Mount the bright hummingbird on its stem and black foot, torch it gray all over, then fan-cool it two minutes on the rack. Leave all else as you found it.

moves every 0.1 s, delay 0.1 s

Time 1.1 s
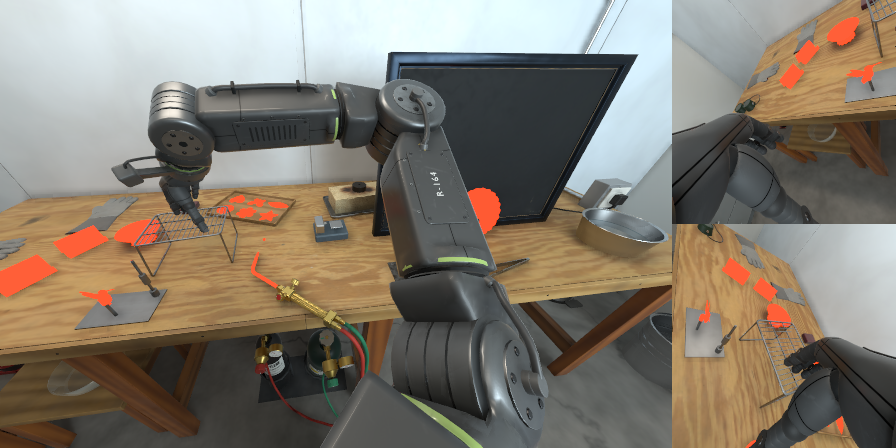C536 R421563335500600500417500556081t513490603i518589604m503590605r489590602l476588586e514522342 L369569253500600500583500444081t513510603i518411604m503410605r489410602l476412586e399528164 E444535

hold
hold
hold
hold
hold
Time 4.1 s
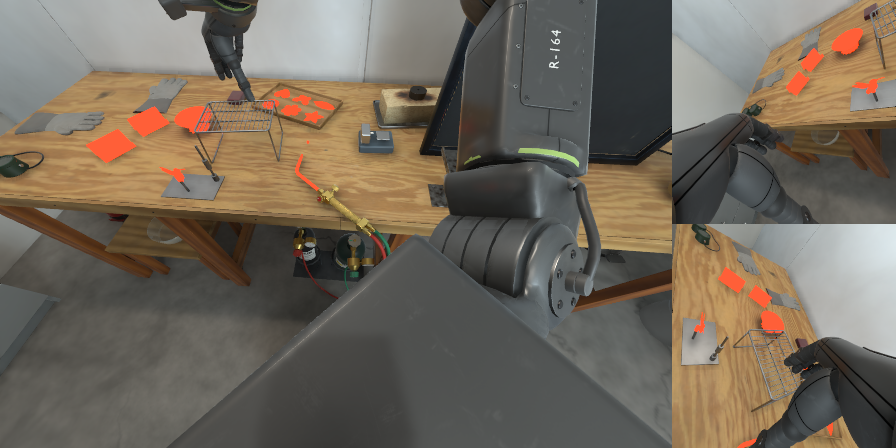C558 R453554355500600500435500576081t513490603i518589604m503590605r489590602l476588586e544516336 L380561290500600500565500424081t513510603i518411604m503410605r489410602l476412586e385522196 E460557

R501469499e499470500 L501469499e500469501
R501470499e499470500 L501469499e500470501
R501471499e499471500 L501470499e500471501
R501472499e499472501 L500471499e500472501
R501471499e498472501 L500471499e500471501
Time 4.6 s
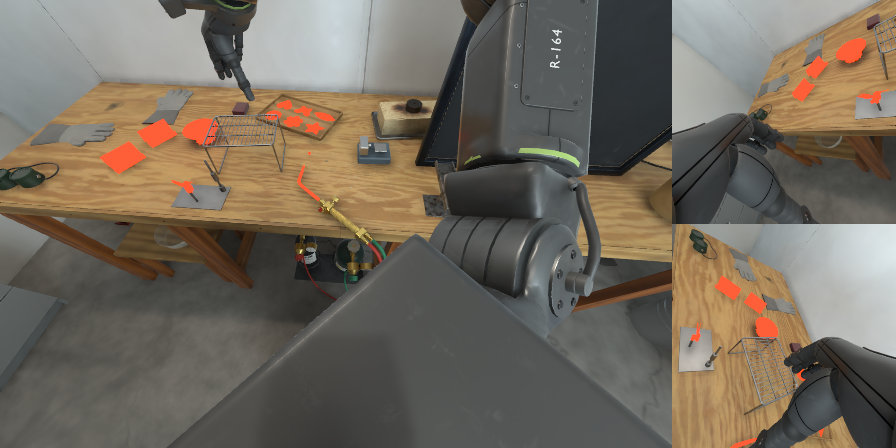C558 R453554355500600500435500576081t513490603i518589604m503590605r489590602l476588586e544514336 L380560290500600500565500424081t513510603i518411604m503410605r489410602l476412586e385521196 E460557

R501469499e498471501 L500470499e500471501
R501470499e498471500 L501470499e500470501
R501471499e499471500 L501471499e500471501
R501471499e498471500 L501471499e500472501
R500471499e498472501 L501472499e499472502
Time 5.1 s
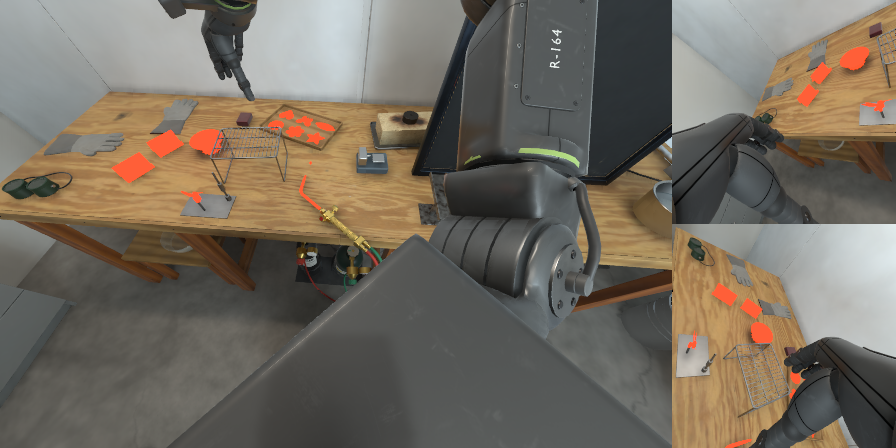C558 R453554355500600500435500576081t513490603i518589604m503590605r489590602l476588586e544514336 L380560290500600500565500424081t513510603i518411604m503410605r489410602l476412586e385520196 E460557

R500469500e498471501 L501469499e500471502
R501470500e498471501 L501469499e500470502
R501470499e499470500 L501470499e500470502
R501470499e499471500 L501470499e500470502
R501471499e499471500 L501471499e500471502
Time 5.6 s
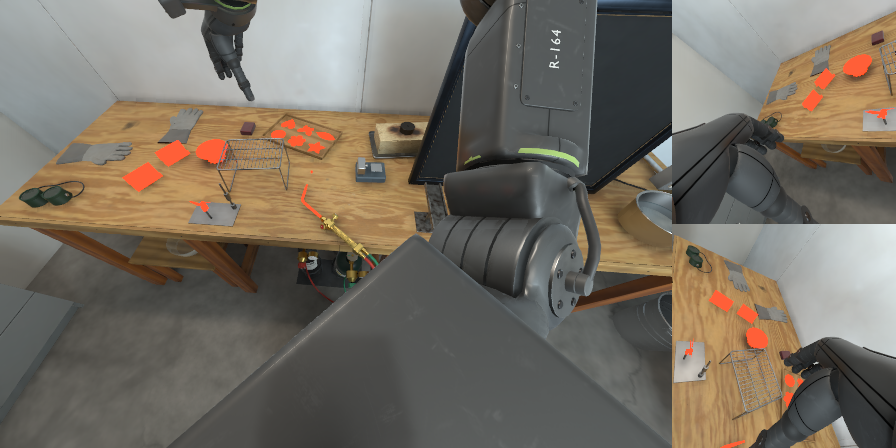C558 R453554355500600500435500576081t513490603i518589604m503590605r489590602l476588586e544516336 L380560290500600500565500424081t513510603i518411604m503410605r489410602l476412586e385522196 E460557

R501471499e499472500 L501471499e500472502
R501472499e499473501 L501472500e500473502
R501472499e499473501 L501472500e499473502
R501475499e499473501 L501475499e499473502
R501479499e499475501 L501479499e499475501
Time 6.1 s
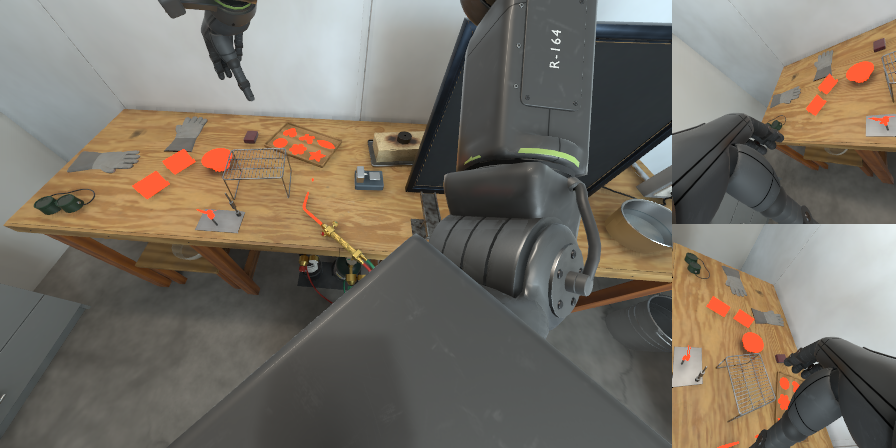C558 R453554355500600500435500576081t513490603i518589604m503590605r489590602l476588586e544516336 L380561290500600500565500424081t513510603i518411604m503410605r489410602l476412586e385522196 E460557

R501485499e499481501 L501485499e499481501
hold
hold
hold
L501498499
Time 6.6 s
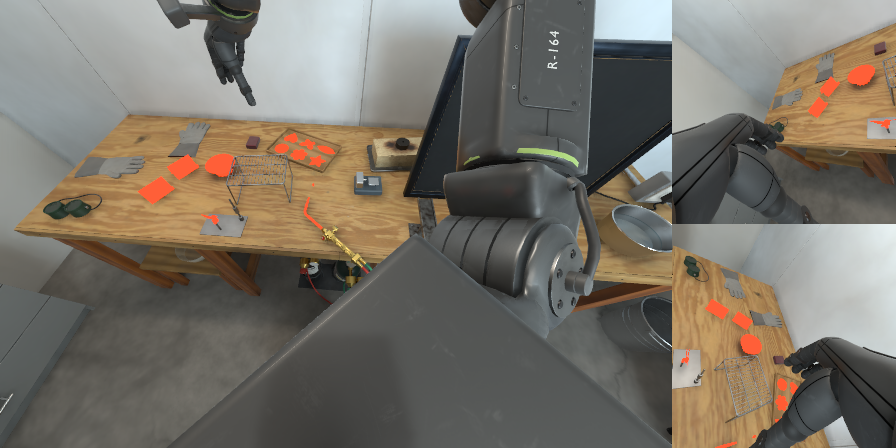C558 R453556355500600500435500576081t513490603i518589604m503590605r489590602l476588586e544515336 L380562290500600500565500424081t513510603i518411604m503410605r489410602l476412586e385521196 E460557

R501498499
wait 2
B501500500
B507501502
B518503504
B530505507
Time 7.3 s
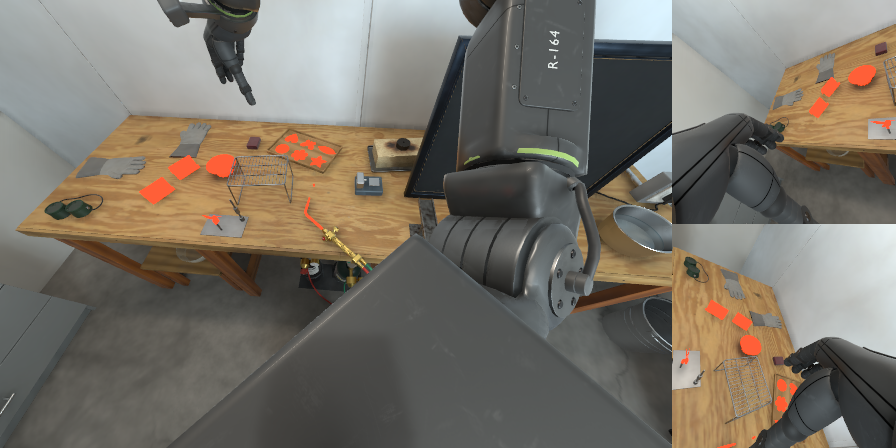C557 R452556355500600500435500576081t513490603i518589604m503590605r489590602l476588586e544515337 L380562290500600501565500424081t513510603i518411604m503410605r489410602l476412586e384521197 E460557

B540507509
B546508511
B549508511
B547508511
B541507510
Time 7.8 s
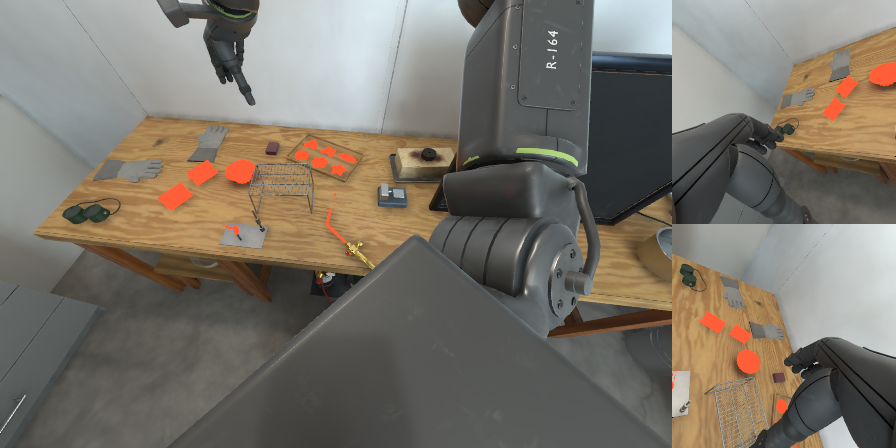C558 R453556355501600499435501576081t513490603i518589604m503590605r489590602l476588586e545515336 L380563290501600500565500424081t513510603i518411604m503410605r489410602l476412586e386521196 E460557

B532505508
B521503505
B510502502
hold
hold
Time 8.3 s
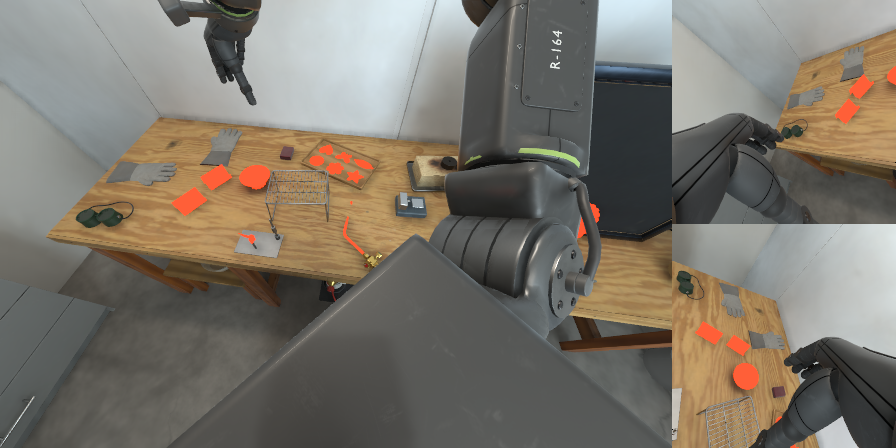C558 R453556354500600500435501576081t513490603i518589604m503590605r489590602l476588586e546515335 L381562289500600500565500424081t513510603i518411604m503410605r489410602l476412586e386521195 E460557

hold
hold
hold
hold
hold
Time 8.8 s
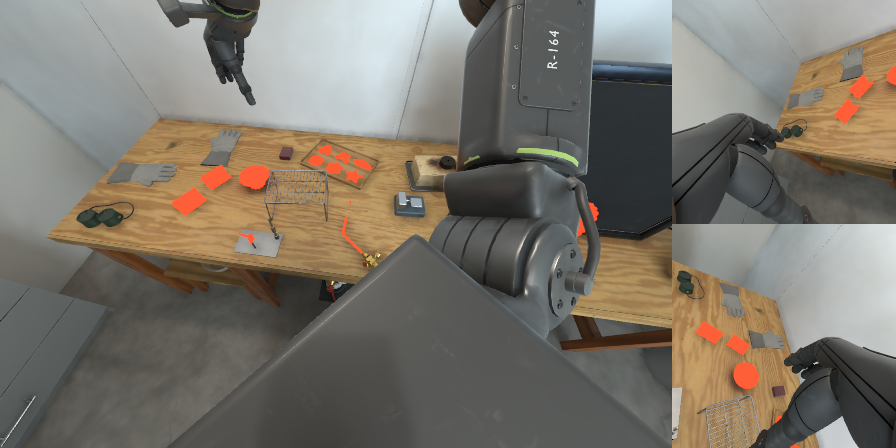C558 R453556355501600500435501576081t513490603i518589604m503590605r489590602l476588586e545515336 L380562290500600500565500424081t513510603i518411604m503410605r489410602l476412586e385521196 E460557

hold
R501507497500501501500t500502501i500498501m500497500r500497500l500498501 L509499500501503500500
R500517498499503502500t500508501i500492501m500492500r500492500l500494503 L517499504502508499500
R498531497498505504500t500511501i500488501m500488500r500488500l500492504 L529500508504514499500
R498541496497507506500t500512500i500488500m500488500r500488500 L539499512506518498500
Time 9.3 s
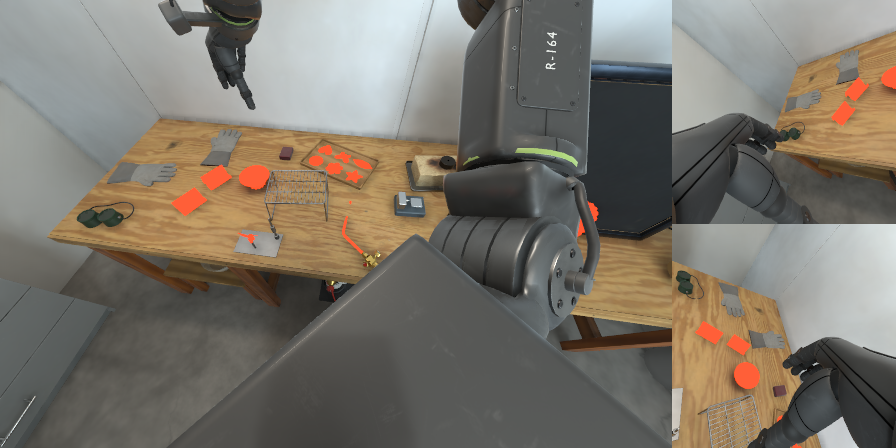C558 R452559355499600499437500577076t513495604i518583606m503584605r490584602l476584588e544516337 L382562291501600501561501421081t513510603i518411604m503410605r489410602l476412586e385521196 E460557

R498548495496508507500t500511500i500489500m500488500r500488500l501494503e499517509 L547498513507521498500
R498551494496508508500t500508500i500495500r500493500l501492502e497518509 L550498513508523498500
R497552494496508508500t500511500i500494500m500496500r500494500l500490502e495518509 L551498513508524498500
R497553494497508508500t500502500i500499500m500498500r500498500l500497501 L551498514508524497500
R497553494497508508500t500502500i500499500r500497500l499499499 L551499514508524497500e499500512
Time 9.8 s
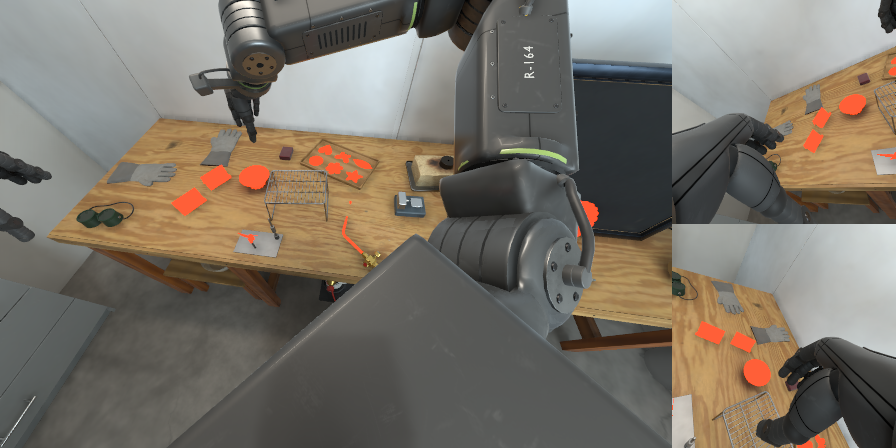C558 R450579353489599495446498584046t513512605i518569606m503570605r490569602l477569593e543523341 L402562297505599511534508406081t513510603i518411604m503410605r489410602l476412586e384522198 E460557

R497553494496509508500t501516497i500491499m500494499l499500498 L551499514508524497500e499501514
R497553494496509508500t500501500i500498500m500498500l500504499 L551499514508524497500e500500516
R497553493496509507500t500507499i500495499m500496499l500500498 L552499514508524497500
R497553493496508507500t499493501i500502500m500500501l500501499 L551498514508524497500
R497553493497508508500i500502500 L551498514508524498500
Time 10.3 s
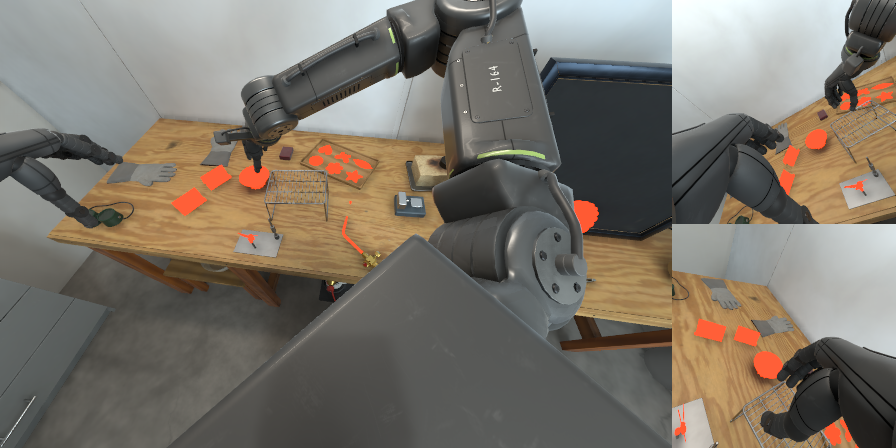C558 R449598351480598492455498589034t513518604i518564605m503566605r490567602l477570592e541531344 L419561302511598517507517402081t513510603i518411604m503410605r489410602l476412586e384522202 E460557

R497553494497508508500m500501500l500499500e487533508 L551499515508524497500
R497553494497509508500e486534507 L551499515508524497500
R497553494496509508500e487534506 L551499515508524497500
R497554493496509508500e485539504 L551498514508524497500
R497554493496509508500e487540503 L551499514508524497500e504509535
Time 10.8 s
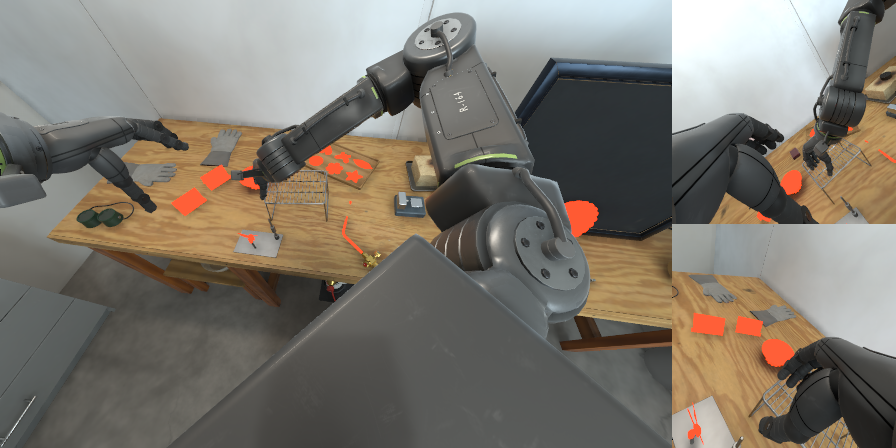C558 R447618349469595491466498594041t512513605i518567605m503566605r490567602l477569592e536544347 L438561308520595522477526406081t513510603i518411604m503410605r489410602l476412586e384524212 E460557

R497552493497508507500e487541501 L549499514508523497500
R498545495497507506500e490535500 L543499513508520498500
R498536495498506505500e491529499 L535499510506516498500
R499523496e495519499 L523499506504511499500
Re496511499
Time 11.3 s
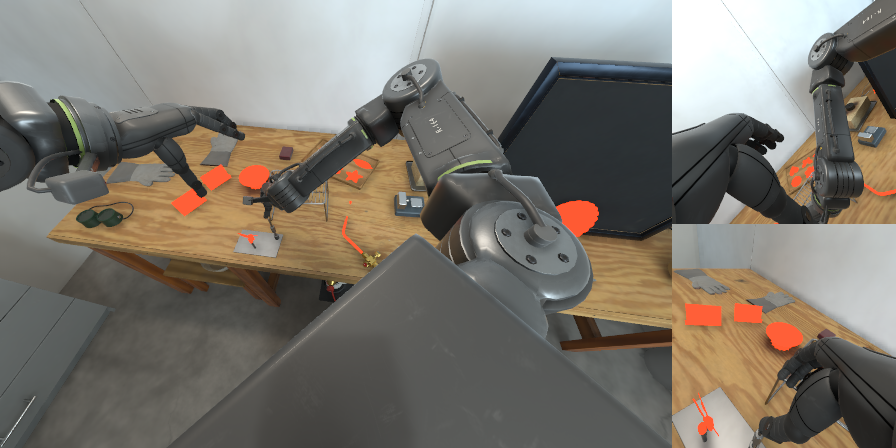C558 R445636347460591490475500597041t512513605i518567605m503566605r490567602l477569592e532557347 L455561314529593524454535419081t513510603i518411604m503410605r489410602l476412586e386527225 E460557

R500504498500501501500
L502499498
hold
hold
hold
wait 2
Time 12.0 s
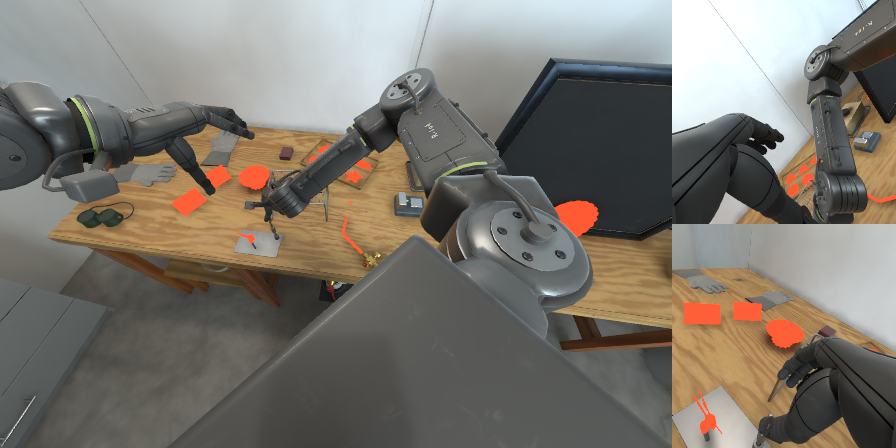C558 R445638347459591490477500597041t512513605i518567605m503566605r490567602l477569592e531561347 L457561314530592524451536421081t513510603i518411604m503410605r489410602l476412586e386528227 E460557

R501498498 L501499497
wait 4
Rt501499500i500501500
Rt500494501i501507501m500504501r500495498l500499500
Rt500486500i501512501m501511501r500481490l502486498
Rt500481499i502518500m501518501r502468470l504470486
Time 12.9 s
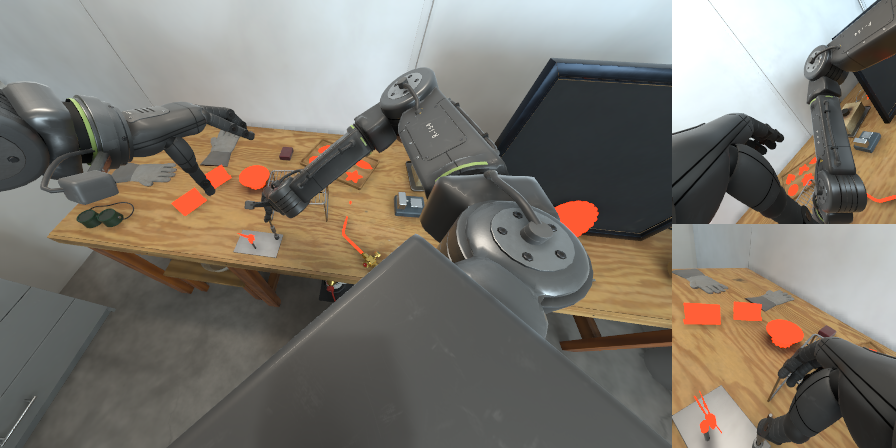C558 R445638347459591490477500597049t512509605i518571606m503569606r490564601l477568592e531560347 L457561314530592524451536421081t513510603i518411604m503410605r489410602l476412586e386528227 E460557

Rt500483498i502515498m502518499r502475463l505467468
Rm501512499r502488467l503481463
Rl501495477
Rl500500491
hold
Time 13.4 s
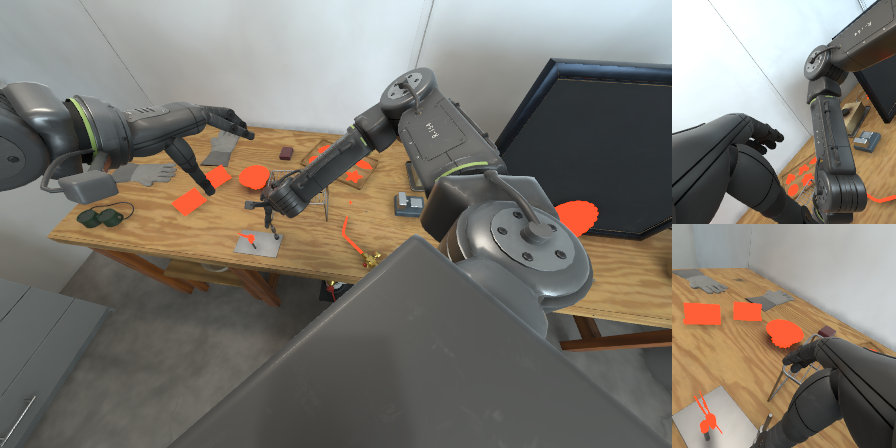C558 R445638347459591490477500597081t512490603i520589604m505589605r492534557l482533554e531560347 L457561314530592524451536421081t513510603i518411604m503410605r489410602l476412586e386528227 E460557

R501502499t500505501i500491501m500494500r500500499l500500497
R501506498t500511501i500485501m500489500
R502513497t500513501i500486501m500488500
R502520497t500513500i500488500m500488500e500519498
R503526497t500512500i500495500m500488500e501524497
R502530498t500506500i500496500m500490500
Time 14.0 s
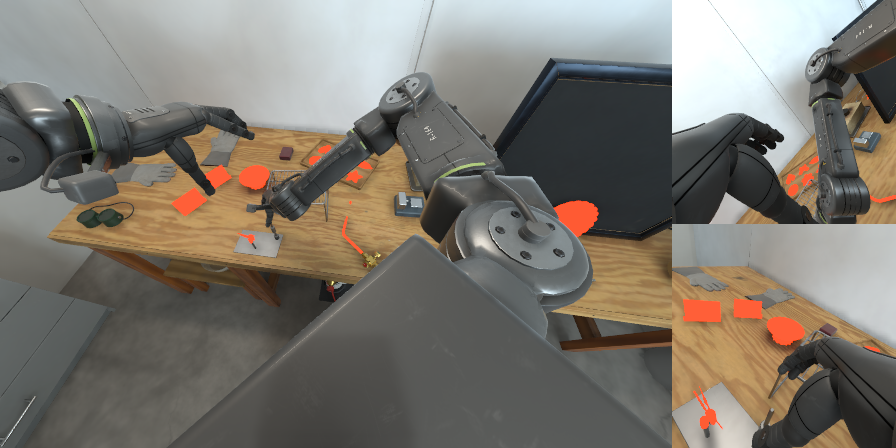C558 R446641346459591490477500597058t512503605i520572606m505576605r492534556l482533550e531563347 L457561314530592524451536421081t513510603i518411604m503410605r489410602l476412586e386528227 E460557

R502531498t500505500i500496500m500495500
R501531498t501504500i500498500
R501529498t501517498i499492499m500493498r500500498l500501498
R501526498t500501500i500499500m500499500r500500499l501500500
R501522499t500498500e493513496
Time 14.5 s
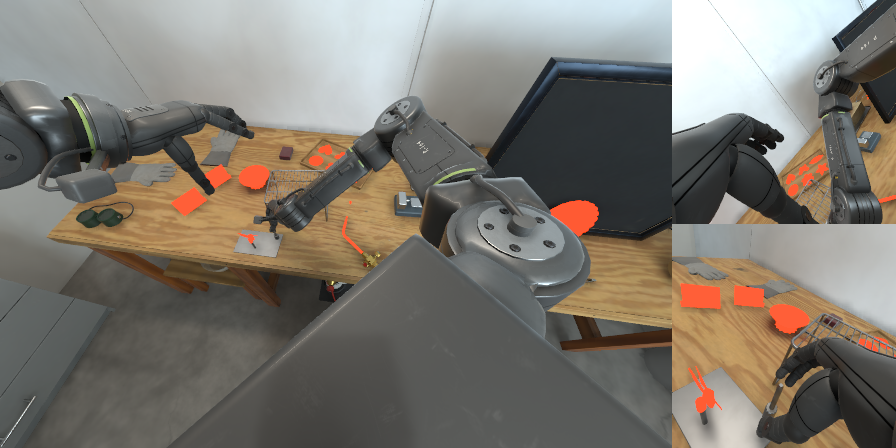C558 R446654346459591490477500597032t513519604i520563605m505563604r492534555l482533549e530573345 L457560314530592524451536421081t513510603i518411604m503410605r489410602l476412586e386528227 E460557

R501518499r500500501l500500501e493509497
R500512499i500501500
Rt500499500
hold
hold
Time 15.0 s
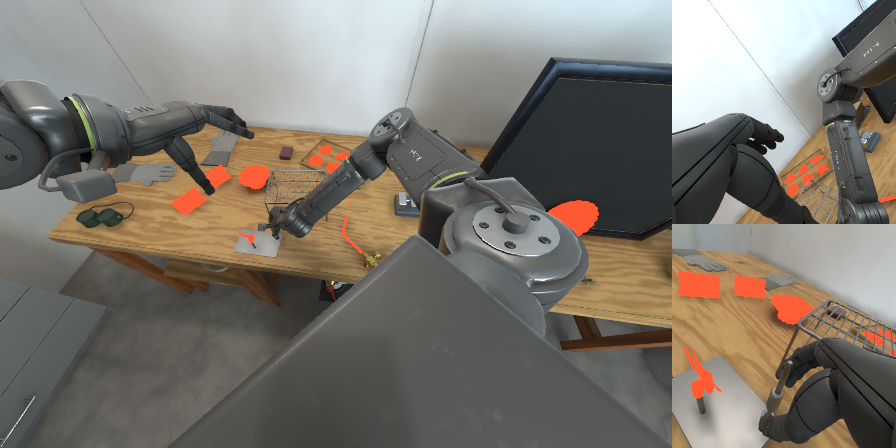C558 R446659346459591490477500597040t513514604i520566605m505566605r492534556l482533550e528576344 L457560314530592524451536421081t513510603i518411604m503410605r489410602l476412586e386528227 E460557

hold
Rt500503500i500497500m500497500
Rt500505500i500495500m500495500
Ri500495500m500495500
Rt500504500i500495500m500495500
Rt500504500i500495500m500495500
